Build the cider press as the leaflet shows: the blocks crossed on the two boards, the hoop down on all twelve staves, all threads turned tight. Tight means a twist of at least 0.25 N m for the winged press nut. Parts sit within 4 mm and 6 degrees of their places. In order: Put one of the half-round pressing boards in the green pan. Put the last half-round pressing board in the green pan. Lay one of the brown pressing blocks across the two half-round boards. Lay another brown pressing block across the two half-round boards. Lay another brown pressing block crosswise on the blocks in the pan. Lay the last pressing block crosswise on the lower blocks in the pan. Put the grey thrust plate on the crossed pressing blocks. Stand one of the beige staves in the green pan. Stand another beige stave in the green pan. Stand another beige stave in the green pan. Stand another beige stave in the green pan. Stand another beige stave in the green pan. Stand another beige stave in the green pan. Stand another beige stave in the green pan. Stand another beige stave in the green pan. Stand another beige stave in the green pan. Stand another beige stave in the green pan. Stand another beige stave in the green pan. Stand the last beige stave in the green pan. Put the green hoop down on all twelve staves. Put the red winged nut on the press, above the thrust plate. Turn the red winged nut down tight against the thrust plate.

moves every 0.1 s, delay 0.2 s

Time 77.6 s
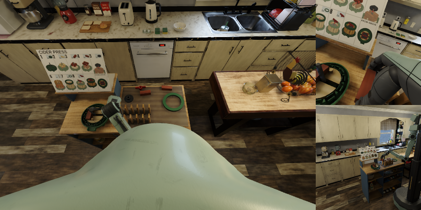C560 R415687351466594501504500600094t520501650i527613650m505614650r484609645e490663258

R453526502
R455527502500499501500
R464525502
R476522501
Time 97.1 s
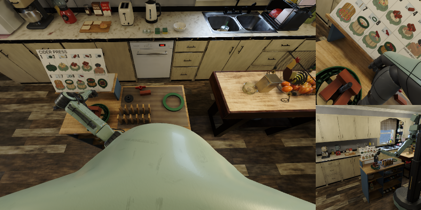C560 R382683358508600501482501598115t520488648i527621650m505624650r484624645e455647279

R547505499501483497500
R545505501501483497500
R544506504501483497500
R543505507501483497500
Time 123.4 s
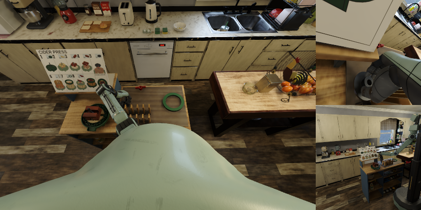C560 R428714379500598479561517577026t520536648i528580649m505582650r484576645e464643296

R499462497
R496455494501500499500
R490456486502499499500
R484463477502498500500
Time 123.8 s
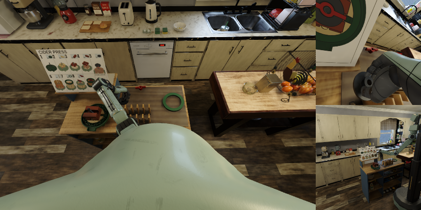C560 R428699379500598479561516577026t520536648i528580649m505582650r484576645e464643296

R476476469502498500500
R468486465503498500500
R463491465504497500500
R461491468504497500500
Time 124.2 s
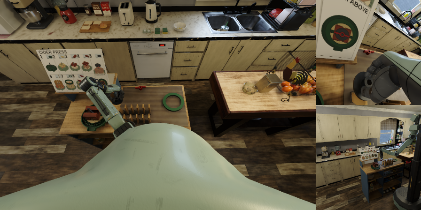C560 R420686369500599484559513579026t520536648i528580649m505582650r484576645e462645291

R458491473503497500500
R456491478504497501500
R454491483504497501500
R452492487504497501500
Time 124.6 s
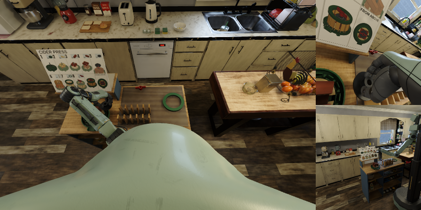C560 R402682356501600490556507583026t520536648i528580649m505582650r484576645e455646283

R451493492504497501500
R454496496504498501500
R464501499503498501500
R476505500
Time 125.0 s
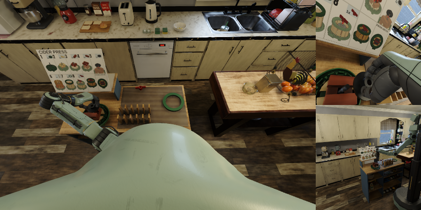C560 R381680351501600497552502585026t520535648i528580649m505582650r484576645e443638281

R489504501
R498500501501500501500
hold
hold
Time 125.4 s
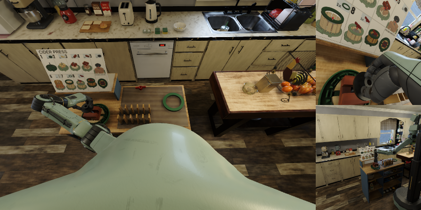C560 R372682351500600499551501586026t520535648i528580649m505582650r484576645e435631282

hold
hold
R498499500500500499500
R497500500499500498500
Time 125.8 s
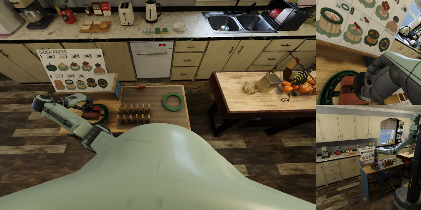C560 R372682352500600500551500586026t520535648i528580649m505582650r484576645e435632282

R497507500500500498500
R499515500500500499500
R500518500
R501517500
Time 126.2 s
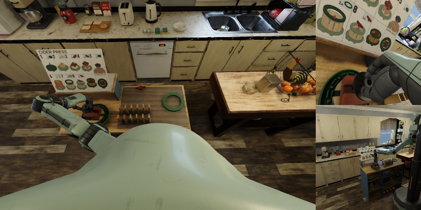C560 R371685352502600499551499586026t520535648i528580649m505582650r484576645e433629282

R501518500
R500516500
R500509499t501521494m501490497
hold
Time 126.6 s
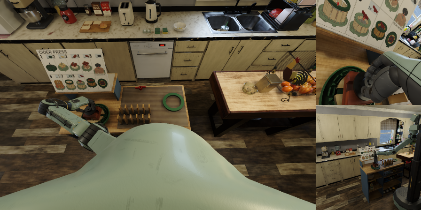C560 R371694352502600499551500586026t520535648i528580649m505582650r484576645e433629283

hold
hold
R501500500t501516496i499490498m500493498
Rt500506498i500497499m500497499
Rt500499500i500501500m500501500
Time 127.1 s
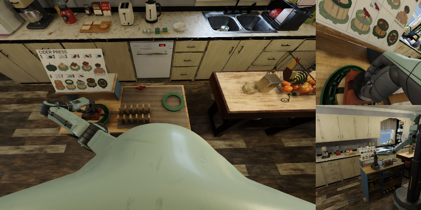C560 R371695352502600499551500586026t520535648i528580650m505581650r484576645e433629283

R500500500r500501500
Ri500501500m500501500r500502500
R501498500t500499500i500501500m500501500
R502487500500499500500t500498500i500503500m500503500r500504500
R503477500500497500500t500491500i500508500m500507500r500509500
R507475501500492500500t500489500i499509500m500507500r500512500
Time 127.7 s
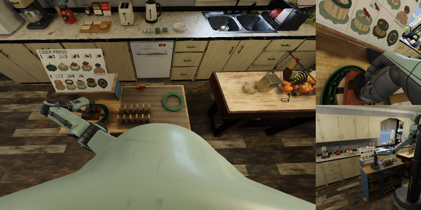C560 R371695352502600499551500586031t520533648i528582650m505583650r484578645e433629283

R513481502500487500500t500492500i499506500m500504500
R511488502500490500500i499501500
hold
hold
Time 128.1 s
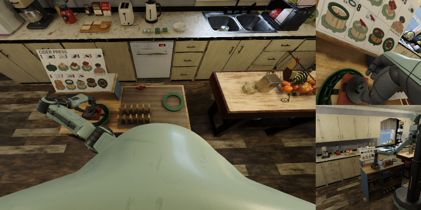C560 R374685352502600500541500591048t520523648i527590650m505590650r484589645e439636281

hold
hold
Rt500498501i500504501m500497499
Rt500488502i498514502m501481488r500490497
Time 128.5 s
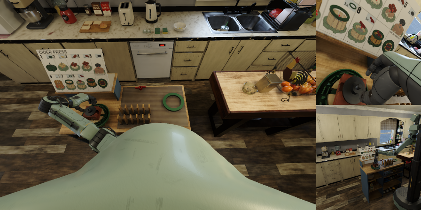C560 R375684353502600499538500593048t520522648i527589650m505590650r484590645e441637280

Rt500476501i496522501m501469470r501469478
Rt500473499i493529498m502467451r502460454
Rt500476497i495520498m503481454r502470441
Ri497513497m502494471r501488457
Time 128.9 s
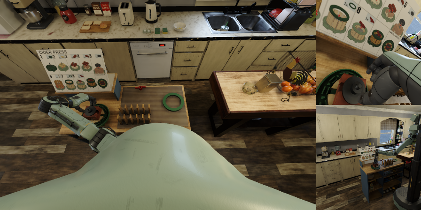C560 R375684353502600500538500593057t519511650i525603652m505571637r484578640e440637280

Rm500497491r501499479
Rm500500496
Rt500499500
hold
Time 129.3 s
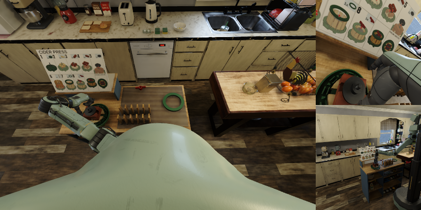C560 R375684353502600500538500593079t519488648i520621650m508552592r486548581e440637280

hold
R507498501501492500500t500507501i499499500
R514497502501485500500t500511501i499496500
R519499502500482500500t500511501i499493500
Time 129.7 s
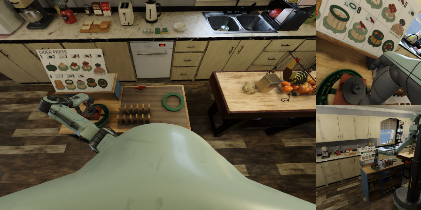C560 R375684353502600500538500593080t519487647i520620650m508553590r487548580e440637280

R518500502500482500500t500510500i500494499
R518502503501482500500t500509500
R517503503501482501500t500510500i500496499
R517503502500482501500t500511500i500493500
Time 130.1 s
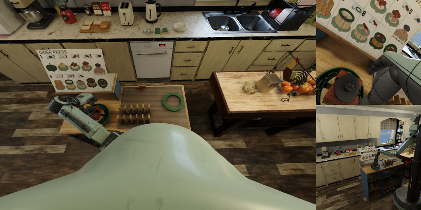C560 R381684354502600501513499599063t520499649i519611651m508553590r487548580e451646277

R518502502500482500500t500511500i500490500
R518502503500482500500t500510500i500489500
R518502503500482501500t500510500i500490500
R517502503500482501500t500510500i500490500
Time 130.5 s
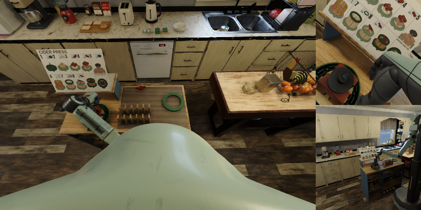C560 R389685355501600502485498599047t520512649i519603650m508553590r487548580e463653275

R517502503500482501500t500509500i500489500
R517502503500482501500t500509500i500489500
R518503503500482500500t500509500i501489500
R518502503500482500500t500510500i501494500
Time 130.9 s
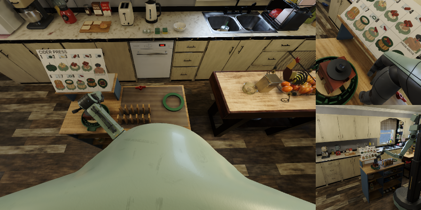C560 R397685356500600503458498591029t520524649i520591650m508553590r487548580e473657273

R517502502500482501500t500503500i501493500
R517502503500482501500t500504500i500495500
R518502503500482501500t500503499i500494499r500500499
R518502503500482501500t501515496i502485496m500500497r500500497
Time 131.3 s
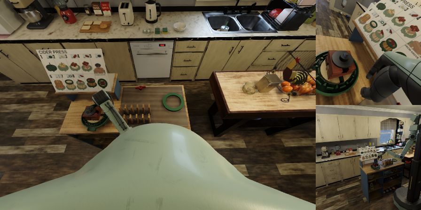C560 R404686357499600503435497576014t520534649i521581650m508553590r487548580e479659273

R517502503500482500500t500501500i500499500m499500500r500500499
R517503503500482500500t500504499i500496499m500500499r500500499
R517502503499482500500t500494502i499508502m500500502r500500502
R518502503499482500500t500496501r500500501
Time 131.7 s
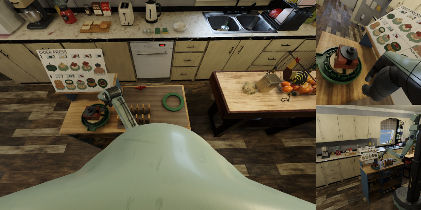C560 R412687358497600503416496555000t520542647i522569648m508553588r487549578e484659275

R518502504499482501500
R517502504500482501500
R517503503500482500500
R515507502499484500500
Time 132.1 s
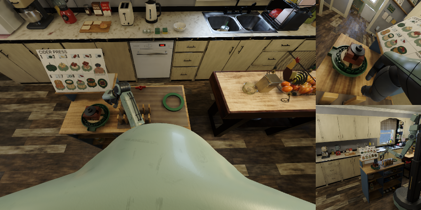C560 R420688360495600502405495530009t520536649i521576650m508553590r487548580e486658280

R511509502499488500500
R506507502499493500500
R502502501
hold
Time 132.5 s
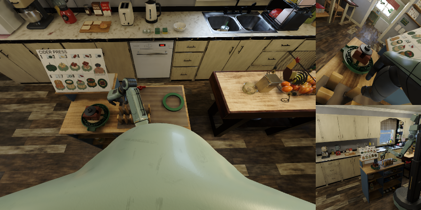C560 R426691361495600500400495506009t520536649i521576650m508553590r487548580e487656285

hold
R500509499500500499500
R500517499
R500519500
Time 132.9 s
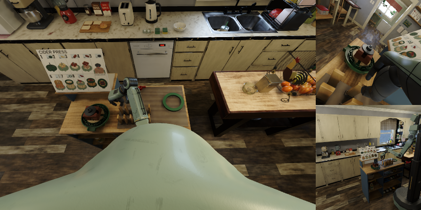C560 R426692361495600500400495504009t520536649i521576650m508553590r487548580e488656286

R500516500
R501510500501500500500
hold
R500500500
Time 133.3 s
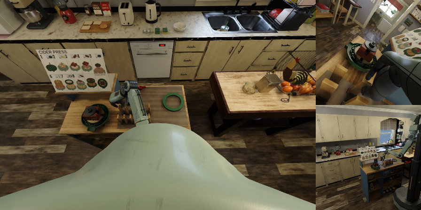C560 R426699361495600499400495504009t520536649i521576650m508553590r487548580e488656285

hold
Rt500502500i500498500
Rt500505500i500495500
R500501499
Rt500505500i501495500
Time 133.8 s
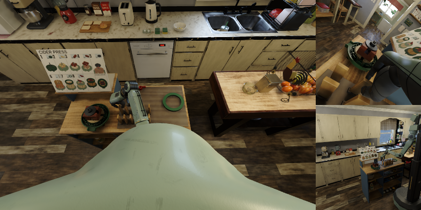C560 R427700361495600500400495504009t520536649i521576650m508553590r487548580e488656284

Rt500504500i501495500
Rt500504500i501495500
Rt499504500i500495500
Rt500503499i500497499m500500499
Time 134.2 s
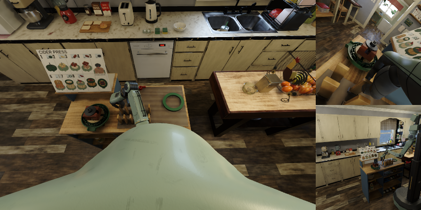C560 R426700361495600500400495504000t520542649i522570650m508553590r487548580e488656284

R500498500t501507497i501493497m500500497r500500498
R500488500t502511496i502490496m500499496r500500496
R497476500m500500496
R485469499t501510497i502490497m500500496r500500496
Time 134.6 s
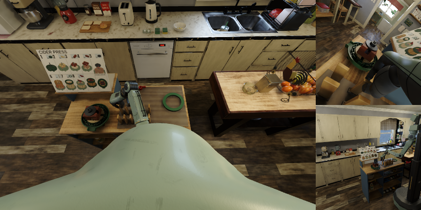C560 R426700361495600500400495504000t519543649i522568650m508553589r487549579e488656284

R473467497500501500500m500500496r500500497
R464468496m500500496r500500497
R460470495499501500500m500500496r500501497
R459470496
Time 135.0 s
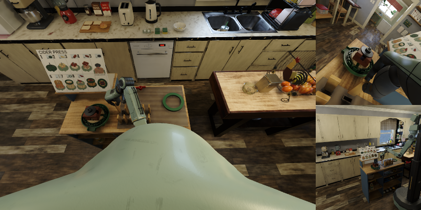C560 R420688360495600501400495504000t519544648i522567650m508553584r487549574e484655287

R459470495500501501500t502510497m500500496r500501497
R459471495500502501500
R459471495m500501497r500501497
R459471495500501500500
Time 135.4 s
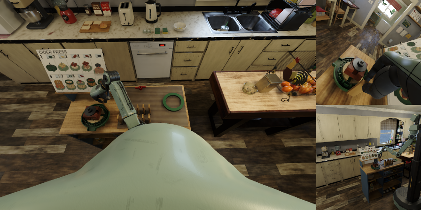C560 R403675358496600500400496506000t519544648i523567650m508553579r487550571e475650292

R459472495
R456479495501501501500m500501499r499501499
R453488495501502501500
R453500494500502501500
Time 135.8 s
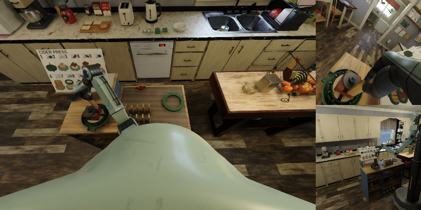C560 R384662356496600500400496508000t519544648i523567650m508554577r487551568e464643296

R454510494
R461524495501501501500
R469535497501501501500
R480544498
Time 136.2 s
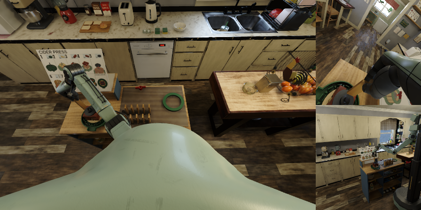C560 R364661354496600500401496510000t519544648i523567650m508554576r486551568e452636298

R488545499501501501500
R494539499t503510497
R497529499
R499516500
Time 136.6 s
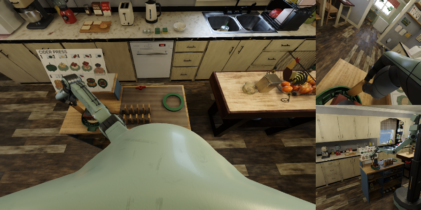C560 R353678352496600500401496511000t519544648i523567650m508555576r486551568e448634296

hold
hold
hold
hold
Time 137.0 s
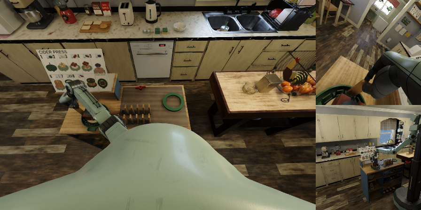C560 R352686352495600500401495511000t520544648i523567650m508555576r486551568e448635295

hold
R499502501497498495500
R497503501494497490500
R497500501495498492500
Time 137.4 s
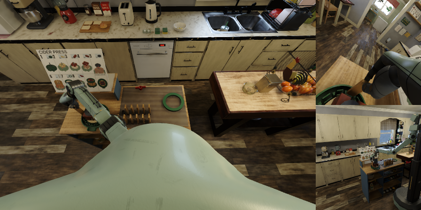C560 R352686352496600500401496511000t520544648i523567650m508554576r486551568e449635295

R499500500498499497500
hold
hold
hold
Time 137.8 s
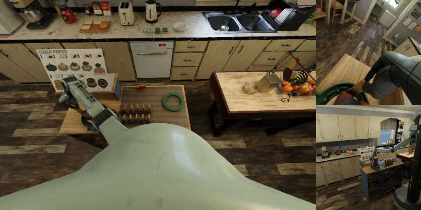C560 R352687352506600494400506508000t520544648i523567650m508554576r486551568e443626300

hold
R500500500502498503500
R500499500503496505500
R501501499502496503500
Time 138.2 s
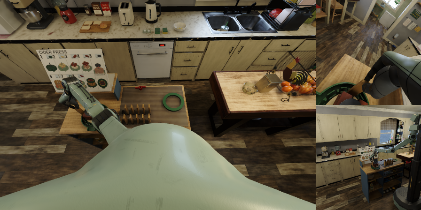C560 R352687352505600495400505508000t520544648i523567650m508555576r486551568e443626300

R501503499
R500508500t504510497
R499513500
R500514500
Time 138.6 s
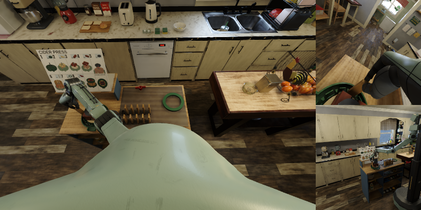C560 R352688352501600498400501503000t520544648i523567650m508554576r486551568e444629299

R501515499
R501510500
R501505500
Rt500510497
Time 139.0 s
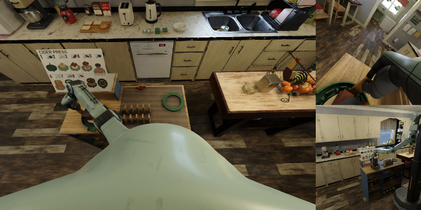C560 R351693352501600498400501503000t522544648i523568650m508554576r486551568e444628299

hold
R500500500
R500495500
R500490500
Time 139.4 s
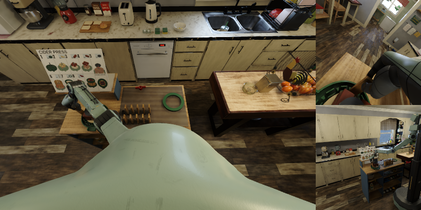C560 R352694352501600498400501503000t522544648i523568650m508555576r486551568e444628299

R500491500
hold
hold
hold
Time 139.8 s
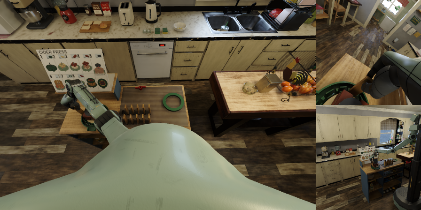C560 R352691352501600498400501503000t522544648i523568650m508555576r486551568e444629299

R501499500502503505500
R502499500505505510500
R503502499504503508500
R501504499t499509497
R500510500
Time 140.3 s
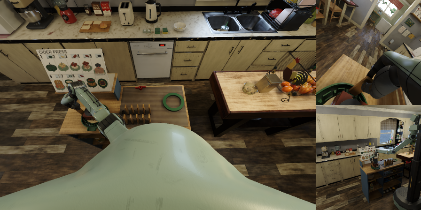C560 R352691352494600501400494507000t522544648i523568650m508555576r486551568e449634295

R499515501
R500517500
R501515500
R501509499
